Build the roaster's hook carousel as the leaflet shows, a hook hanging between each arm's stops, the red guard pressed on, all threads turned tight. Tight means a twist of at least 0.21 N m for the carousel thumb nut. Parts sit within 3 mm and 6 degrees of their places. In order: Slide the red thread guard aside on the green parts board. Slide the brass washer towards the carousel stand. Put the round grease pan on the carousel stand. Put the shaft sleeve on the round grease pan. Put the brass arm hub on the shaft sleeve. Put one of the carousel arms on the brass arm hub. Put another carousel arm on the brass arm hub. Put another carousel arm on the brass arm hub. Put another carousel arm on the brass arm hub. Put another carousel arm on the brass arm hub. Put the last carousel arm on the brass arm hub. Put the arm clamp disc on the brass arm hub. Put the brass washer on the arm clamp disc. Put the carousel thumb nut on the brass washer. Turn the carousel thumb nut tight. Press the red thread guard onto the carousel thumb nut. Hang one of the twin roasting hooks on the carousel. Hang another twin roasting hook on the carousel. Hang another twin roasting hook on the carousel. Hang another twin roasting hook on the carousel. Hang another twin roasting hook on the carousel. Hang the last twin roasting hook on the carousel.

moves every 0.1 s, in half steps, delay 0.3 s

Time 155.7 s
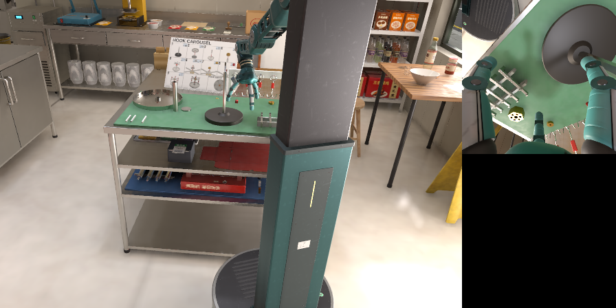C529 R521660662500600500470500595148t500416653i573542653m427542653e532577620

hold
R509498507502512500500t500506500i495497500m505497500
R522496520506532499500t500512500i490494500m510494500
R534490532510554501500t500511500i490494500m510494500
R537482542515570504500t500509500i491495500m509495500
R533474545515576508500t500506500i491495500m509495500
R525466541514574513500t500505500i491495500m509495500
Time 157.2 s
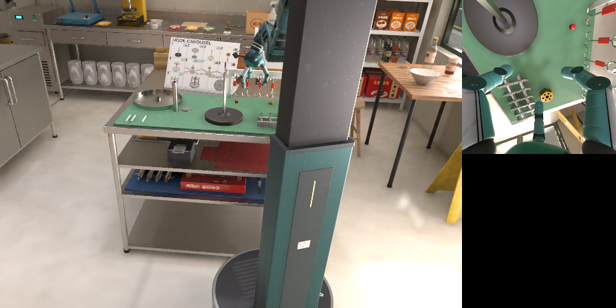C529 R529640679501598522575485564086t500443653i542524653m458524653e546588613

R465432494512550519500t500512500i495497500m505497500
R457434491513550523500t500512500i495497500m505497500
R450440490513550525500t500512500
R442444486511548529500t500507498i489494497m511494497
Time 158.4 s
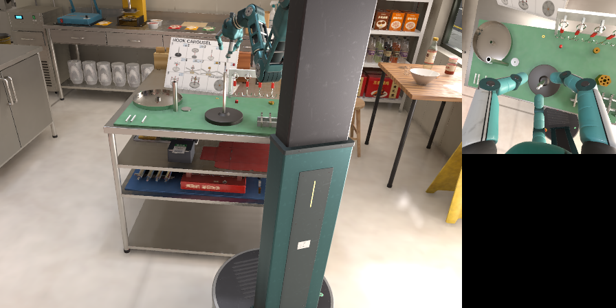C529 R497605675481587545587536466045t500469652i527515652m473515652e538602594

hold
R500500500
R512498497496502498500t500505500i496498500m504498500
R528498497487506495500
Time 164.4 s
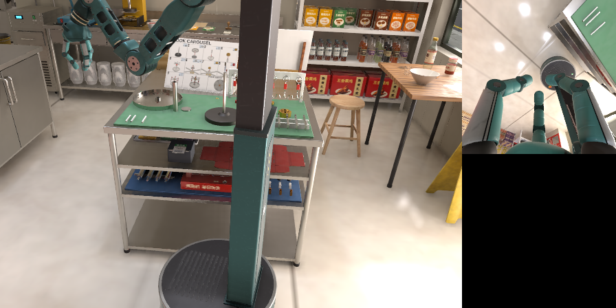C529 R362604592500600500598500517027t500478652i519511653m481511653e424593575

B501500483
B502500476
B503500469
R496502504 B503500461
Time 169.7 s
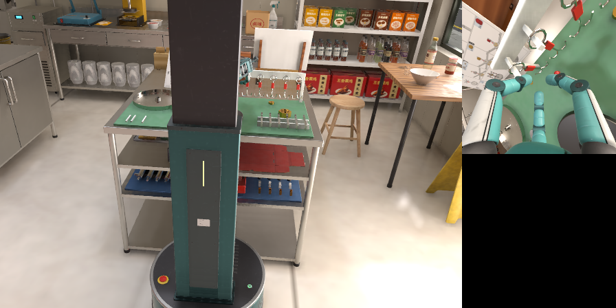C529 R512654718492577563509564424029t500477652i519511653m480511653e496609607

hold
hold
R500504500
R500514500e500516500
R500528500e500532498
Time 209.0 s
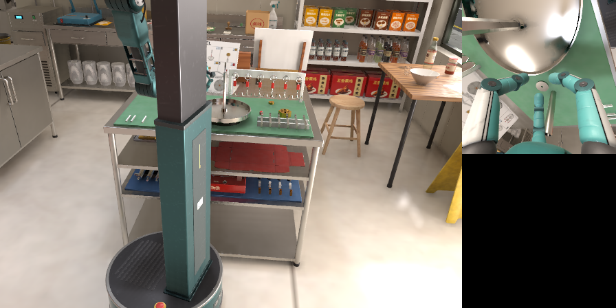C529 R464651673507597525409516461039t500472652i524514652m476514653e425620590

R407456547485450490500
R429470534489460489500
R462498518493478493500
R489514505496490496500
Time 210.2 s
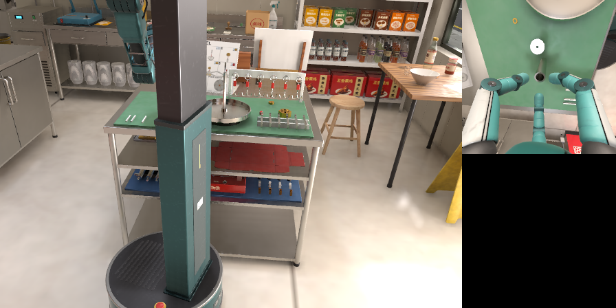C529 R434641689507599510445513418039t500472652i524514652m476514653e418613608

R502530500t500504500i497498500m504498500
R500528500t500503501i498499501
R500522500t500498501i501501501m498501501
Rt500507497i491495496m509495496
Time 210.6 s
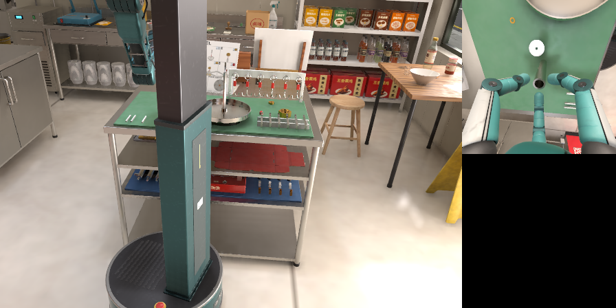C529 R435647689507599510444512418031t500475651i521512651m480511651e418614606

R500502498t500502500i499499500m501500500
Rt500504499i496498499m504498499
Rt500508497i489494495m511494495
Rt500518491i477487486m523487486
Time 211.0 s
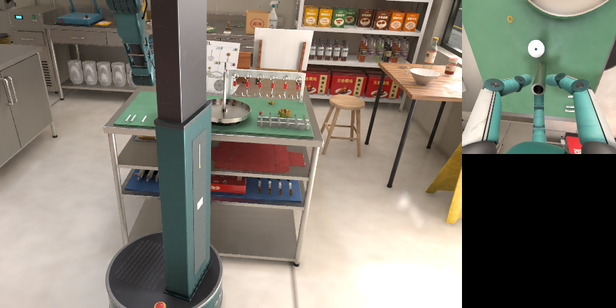C529 R435651689507599510444512418028t500476652i519511651m482511651e418614605

Rt500515493i482489489m519489489
Rt500514494i485491491m516491491
R500486500
R500472500t500515493i484491491m516490490
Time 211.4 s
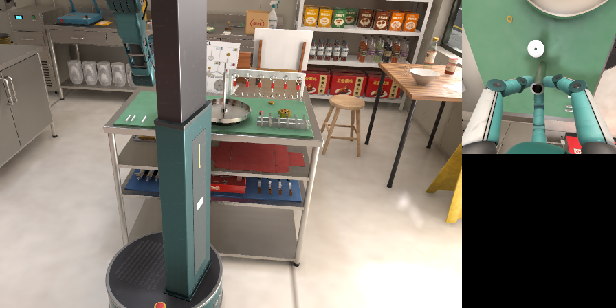C529 R435651688507599510444512418018t500480651i514508650m486508650e418614605

R500462502i484490490
R500460500t500517492i482489489m518489488
R500460500t500519490i480488486m521487486
R500464500t500520489i478487485m523486484
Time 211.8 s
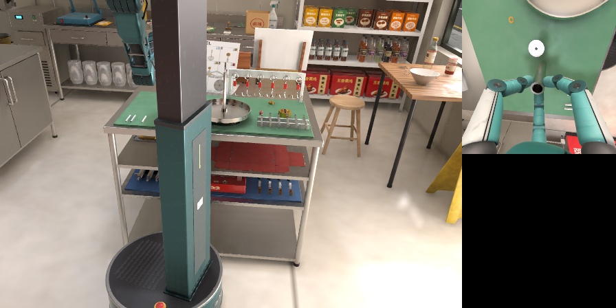C529 R435647689507599510444513418018t500480651i514508650m486508650e418614605

R500478500i478487485m522486484
Ri478487485
Ri478486485
hold
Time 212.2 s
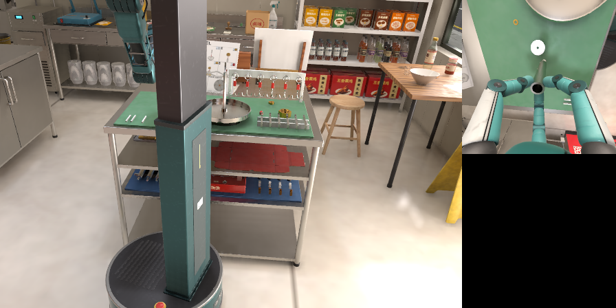C529 R435640689507599510444513418018t500481651i514508650m486508650e418613608

R502496500
R520478496498506500500
R543454493496514500500i478486485m521486485
R569432490494520501500i478486485m521486485
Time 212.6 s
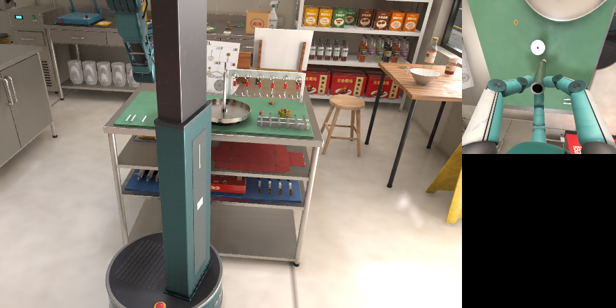C529 R435640689507599510444512418017t500481651i514508650m486508650e418612608

R583418487494524503500i478486485m521486485
R589410482496526502500i479486485m521486485
R588406480496526500500t500520489i479486485m521486485
R588406478498524500500i479486485m521486485
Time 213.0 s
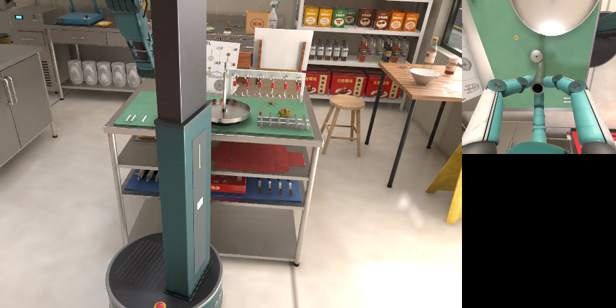C529 R446629687507600506435510424017t500481651i514508650m486508650e422609613

R586406476502524502500i479486485m521486485
R586406474504524502500i479486485m521486485
R586404474504522500500i479486485m521486485
R583406472504520498500i479485485m521486485
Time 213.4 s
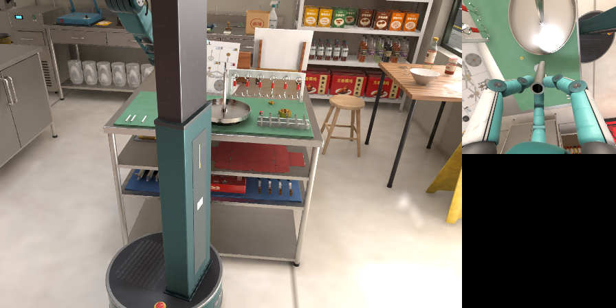C529 R463611683507600504424508436017t500481651i514508650m487508650e432600623

R581408471506518495500i479485485m521486485
R575414471501512494500i479485485m521486485
R565426472497508494500i479485485m521486485
R540466481i479485485m521486485
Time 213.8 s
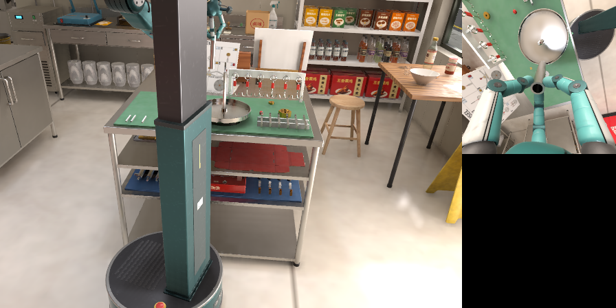C529 R484589677508599507413510452017t500481651i514508650m487508650e445588629

R515506492498500498500i479485485m521486485
R502532498i479485486m521486486
R498540500500500498500i479485486m521486486
R498542500i479485485m521486485
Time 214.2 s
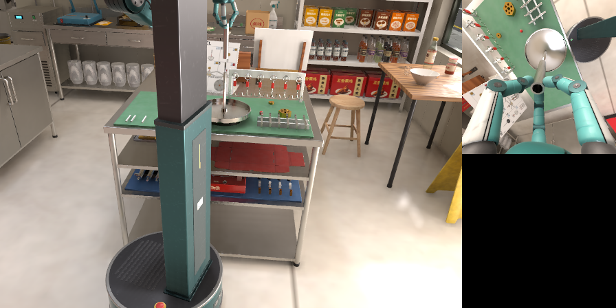C529 R496578672511599505411512456017t500481651i514508650m487508650e455578631

R500538500i479485485m521485485
R500522498i479485485m521485485
R500506498i479485485m521485485
Ri479485485m521485485
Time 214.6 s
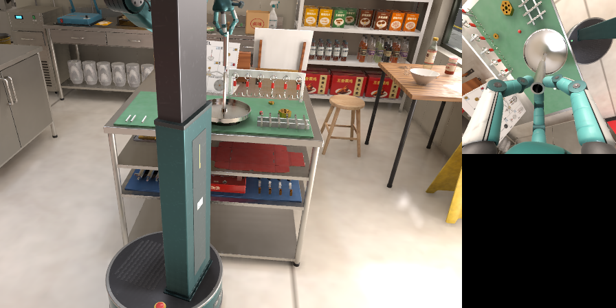C529 R495586672512599505411513456017t500481651i514508650m486508650e453584628

Ri479485485m521485485
Ri480484485m521485485
Ri480484485m520485485
R500502500i480484485m520485485
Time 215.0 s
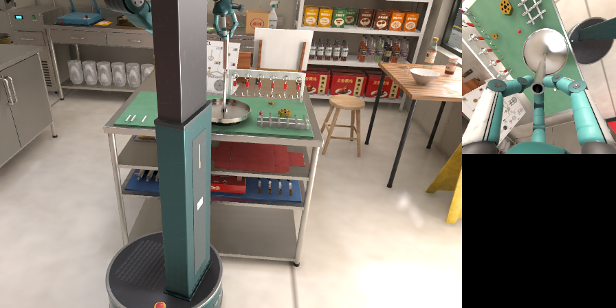C529 R496588672512599505411513456017t500481651i514508650m486508650e453586627

R500510500i480484485m520485485
R498518498498500500500i480484485m520485485
R498520498i480484485m520485485
R500522500i480484485m520485485
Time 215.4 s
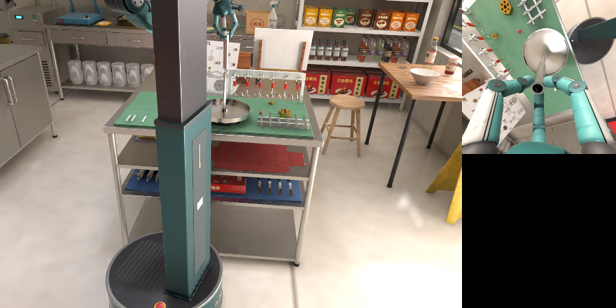C529 R496589672512599505411513456017t500481651i514508650m486508650e452586627

R500526500i480484485m520485485
R500536498t500521488i480484485m520485485
R500556498i480484485m520485485
R500572498i480484485m520485485
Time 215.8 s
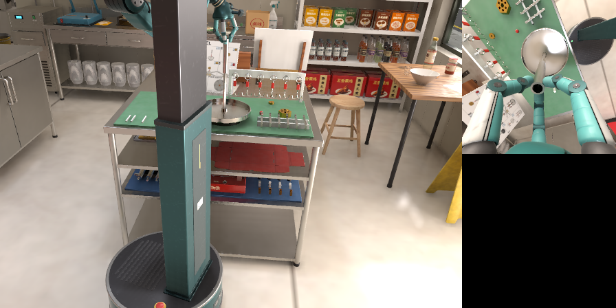C529 R496594672512599504411512456017t500481651i514508650m486508650e451589625

R500582498i480484485m520485485
R500584500i480484485m520485485
R500584500i480484485m520485485
R498582500i480483485m520485485
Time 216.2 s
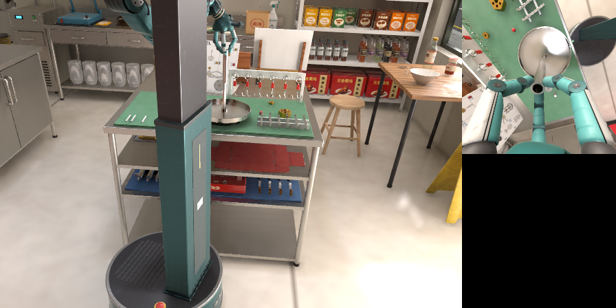C529 R496608672511599504411512456017t500481651i514508650m486508650e449595620

R498580498i480483485m520485485
R500568498i480483485m520485485
R500548498i480483485m520485485
R500530500i480483485m520485485
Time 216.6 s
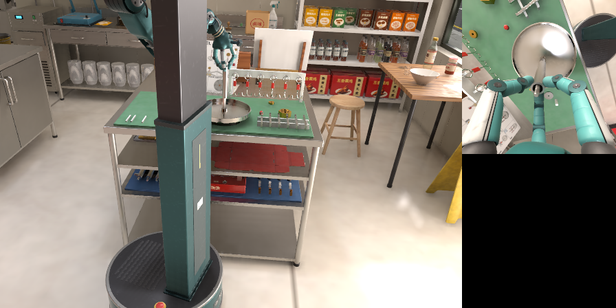C529 R496624672511599504411512456017t500481651i514508650m486508650e444603613

R500522500i480483485m520484485
R500516498i480483485m520484485
Ri480483485m520484485
R498502498i480483485m519485486
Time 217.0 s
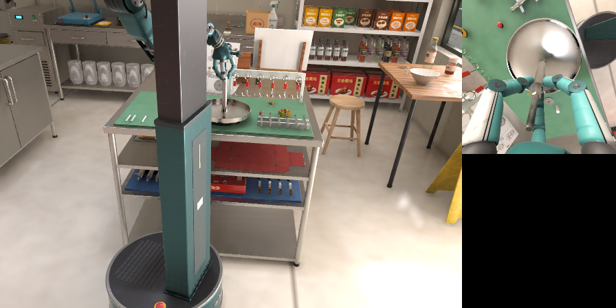C529 R496637672512599504411512456017t500481651i514508650m486508650e442607610

Ri480483485m519485486
Ri480483485m519485486
R500504500500500502500t500512494i489490493m511491493
Rt500501500i499499500m501499500
Rt500499500i501500500m499500500
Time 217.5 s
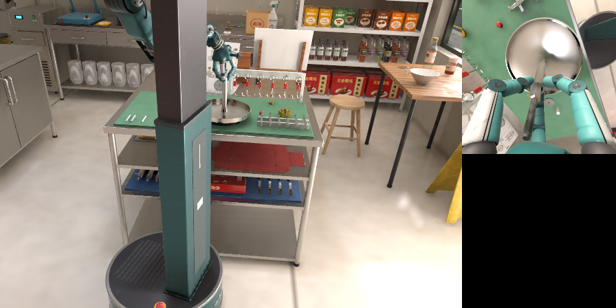C529 R495638672512599504411512456017t500481651i514508650m486508650e442607609

Rt500499500i501501500m499501500
Rt500499500i501501500m499501500
Rt500498500i502501500m498501500
Rt500494500i507504501m493504501
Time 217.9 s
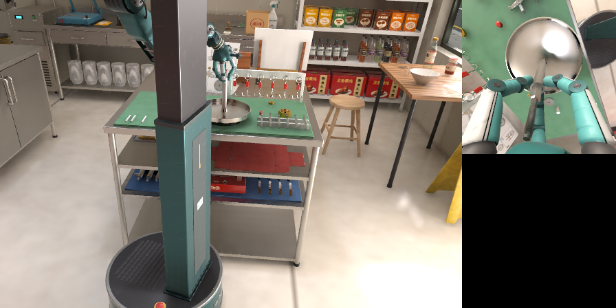C529 R496638672511599505411512456020t500479651i515509651m485509651e442607609

Rt500493500m493504501
Rt500496501i506503501m494503501
R500498500t500499501
R500486500m498501501
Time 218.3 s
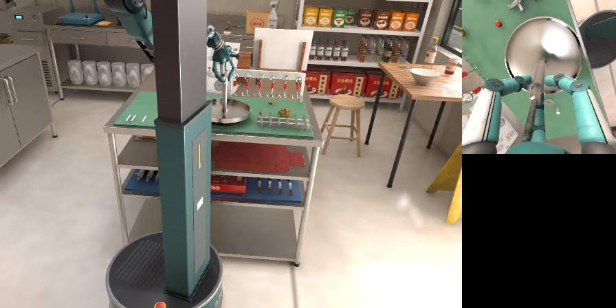C529 R495639672511599504411512456027t500476651i518511651m482510651e442608609

R498458502
R483446514509506509500
R454456537527518523500
R433472552541532538500
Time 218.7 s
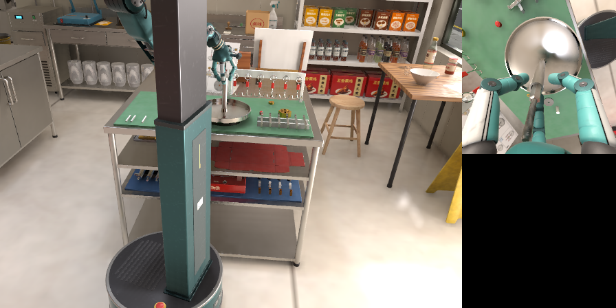C529 R495638672511599504411512456038t500472652i524514652m477513652e442607609

R426480555548548549500
R429482550550562553500
R438484543547568555500
R446486536541572558500t500497500i503502501m497502500
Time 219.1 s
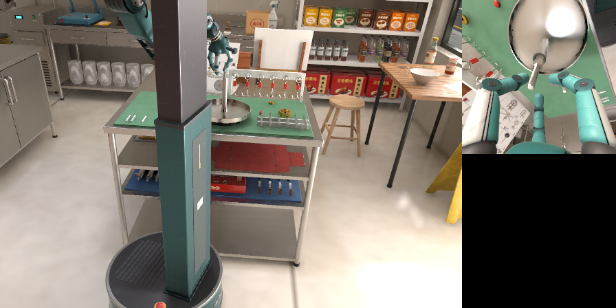C529 R489629678500598517406507466039t500472652i524514652m476514653e443605612

R449488532537574558500
R451488532535574558500t500496500i504503500m496502500
R451488532531574561500
R451486530529574563500t500496500i504502500m497502500
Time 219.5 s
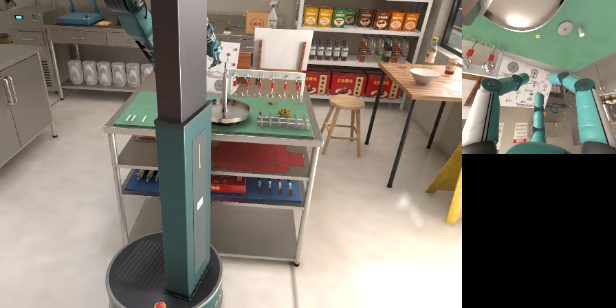C529 R472624690481578560407467514040t500471652i524514652m475514653e440608609

R449484526527572563500m497502500
R448484524524572566500t500496500i504502500m496502500
R448482522522572566500t500497500m497502500
R448482518518572566500t500496500i504502500m497502500
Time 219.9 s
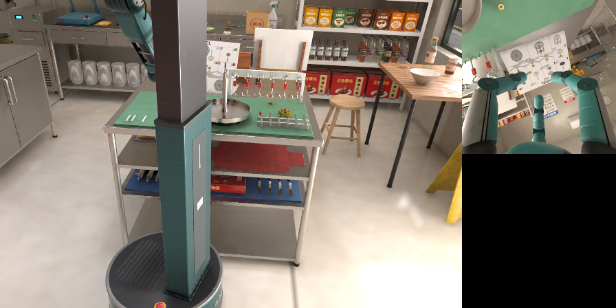C529 R461621698493554584448426543050t500467652i529517652m471516653e434612606

R447482516516570569500t500496500i504502500m497502500
R447478514514568571500t500496500i504502500m496502500
R447478510512568573500
R447478508511568575500
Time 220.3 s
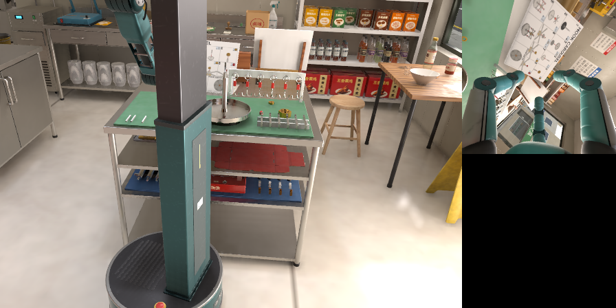C529 R450617702518542589514409540059t500462653i533519652m467519653e427613605

R446478506507566576500
R446478504503564578500
R448478502501564578500
R448478502499562579500
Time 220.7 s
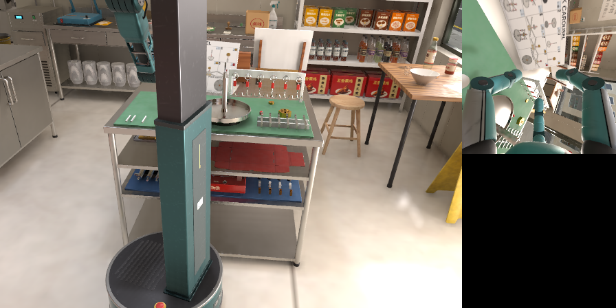C529 R439612705538549578573432508066t500458653i536521652m464521653e422612609

R448478502497560581500
R448480500493558581500
R450480500489556580500
R456480499490550572500
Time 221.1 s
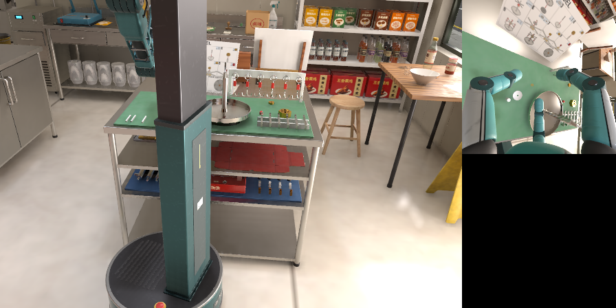C529 R429608705538568562592475471067t500458653i536521652m464521653e419608616

R464486500490538557500
R476490501492524539500
R490496499496512519500
hold
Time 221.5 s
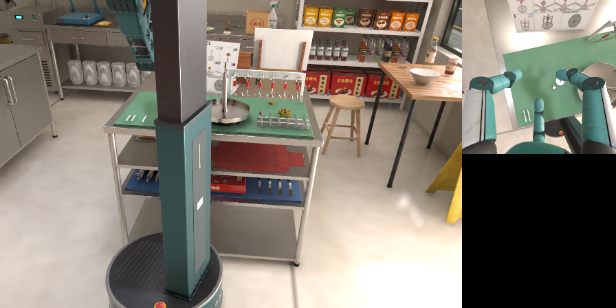C529 R417604705514588545571523433067t500458653i536521652m464521653e419604621

hold
hold
hold
hold
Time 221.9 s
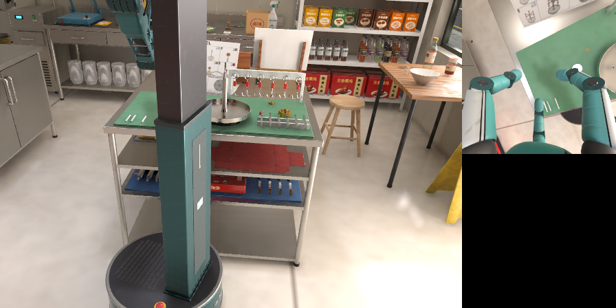C529 R412603705499591541552535422067t500458653i536521652m464521653e419603621

hold
R500502500
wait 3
B499500504
B495500516
B490500534
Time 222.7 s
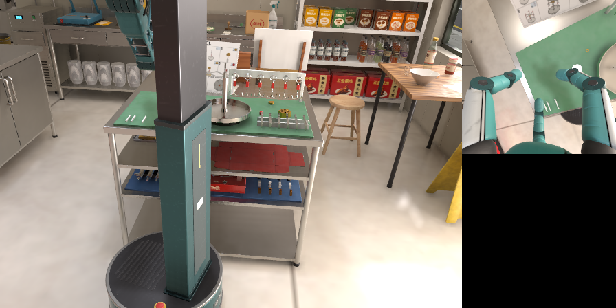C529 R412603705499591541552535422067t500458653i536521652m464521653e419603621

R500498496 B486499550
R500498496 B483499560
B482499562
B484499557
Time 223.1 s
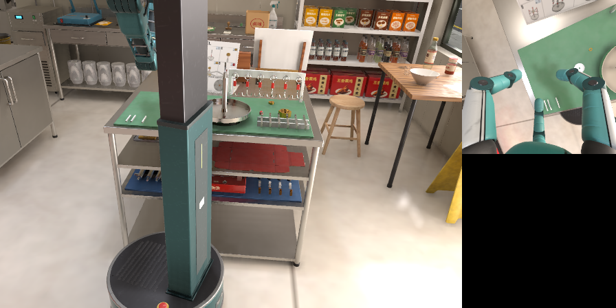C529 R409603704498591540555535424067t500458653i536521652m464521653e418603620

B487499547
B491500530
hold
R500500502 B494500501
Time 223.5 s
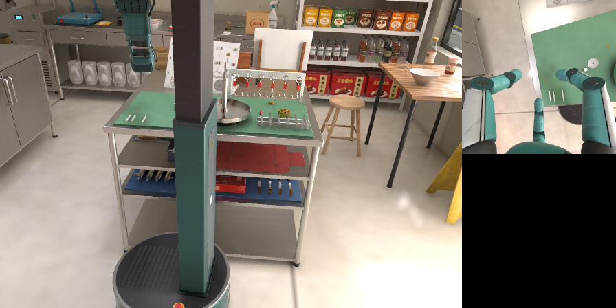C529 R391603695491591540567535435067t500458653i536521652m464521653e414603614

B486500498
B476500499
B468500499
R512496499 B459500500
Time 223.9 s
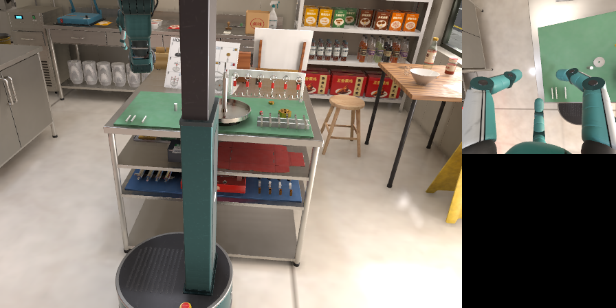C529 R384603690488591539572535440067t500458653i536521652m464521653e415603612

B451500500
B445500500
B440500500
B436500499
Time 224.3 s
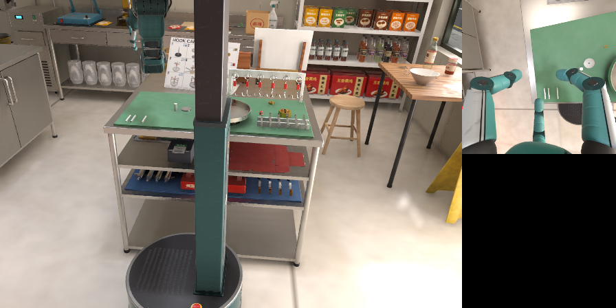C529 R398603689488591539572535440067t500458653i536521652m464521653e428603611

B433500499
B432500500
B431500500
B432500500
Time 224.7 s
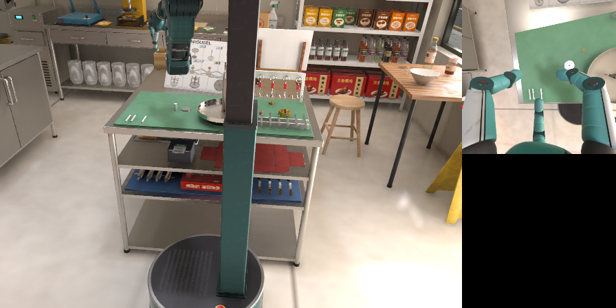C529 R420603688488591539572535440067t500458653i536521652m464521653e454603609

B435500499
B440500499
B445500500
B451500500
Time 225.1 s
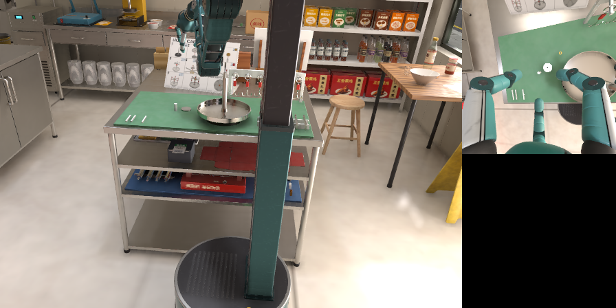C529 R454603686488591539572535440067t500458653i536521652m464521653e484603607

B458500500
B466500500
B475500500
B485500500
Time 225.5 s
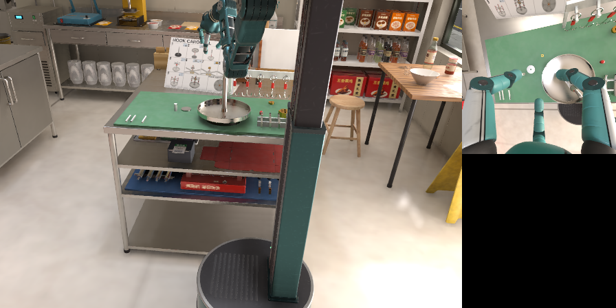C529 R476603684488591539572535440067t500458653i536521652m464521653e508603606

B494500499
B499500490
B501500473
R500500500 B501500455
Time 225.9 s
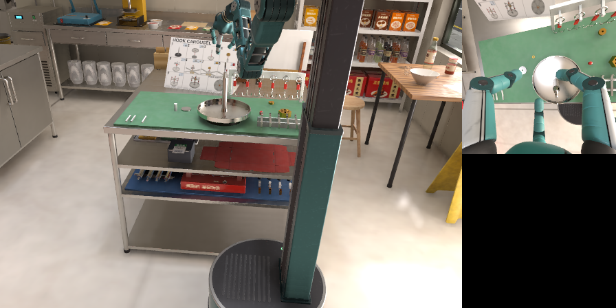C529 R490603683488591539572535440067t500458653i536521652m464521653e520603605

R506500501 B500500443
R508500501 B500500439
B500500443
B500500454
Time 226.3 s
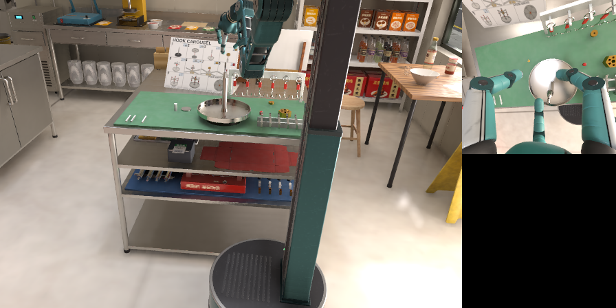C529 R499603687491591540567535435067t500458653i536521652m464521653e524603607

B500500470
B500500488
R496498498
hold
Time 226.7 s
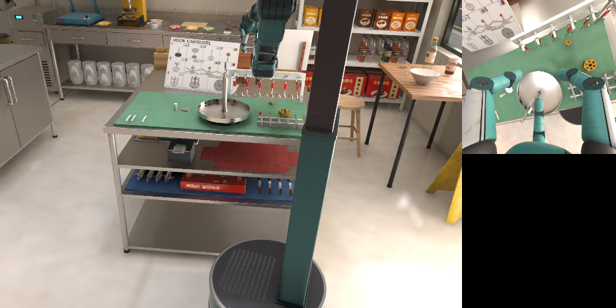C529 R525603694497591540555535424067t500458653i536521652m464521653e534603611

hold
hold
R502504500498502500500
R518526498492506501500
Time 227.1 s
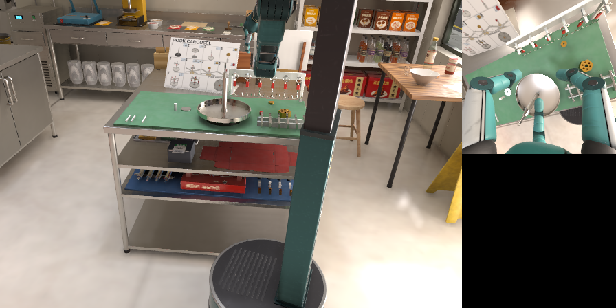C529 R527603695498591540554535423067t500458653i536521652m464521653e536603611

R540552497484514504500
R560580497476522505500
R574598494472528505500
R578604491474530505500
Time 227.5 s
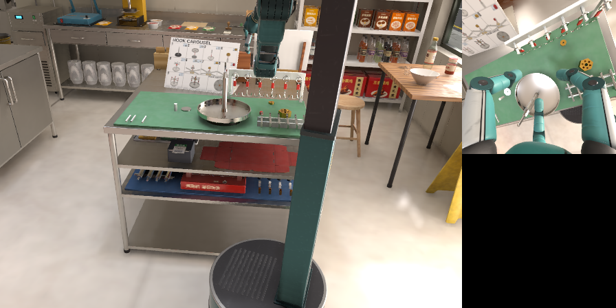C529 R528605694499592538552533421067t500458653i536521652m464521653e536603611

R579606489476532505500
R579606485478532504500
R578604481480530502500
R578604479484530500500
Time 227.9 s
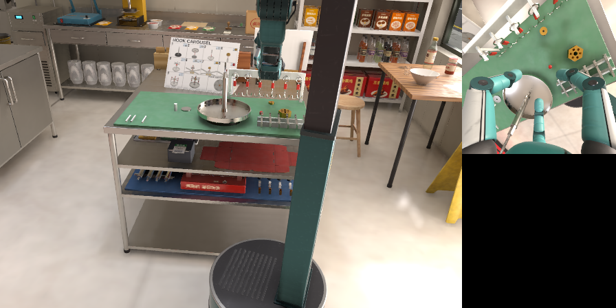C529 R543625693500598520534519408067t500458653i536521652m464521653e541605608

R576604479488532499500
R568604480492530501500
R556598484496526500500
R535582488500518500500
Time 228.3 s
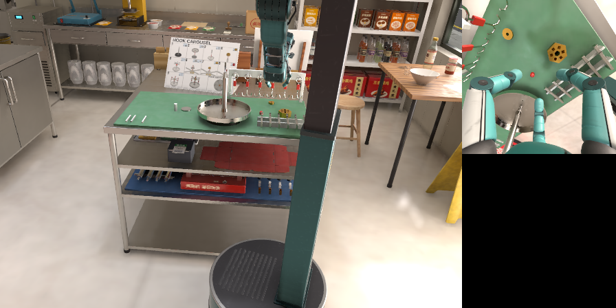C529 R561649688500600504511504401067t500458653i536521652m464521653e546606606

R513560494
R502532500502502498500
hold
hold
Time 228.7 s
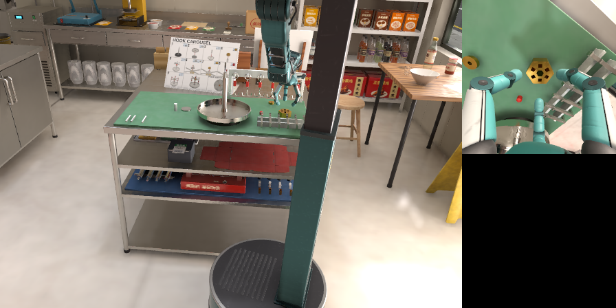C529 R573670684499600499492499400067t500458653i536521652m464521653e550606605

hold
R500516498
R500532498
R500536500
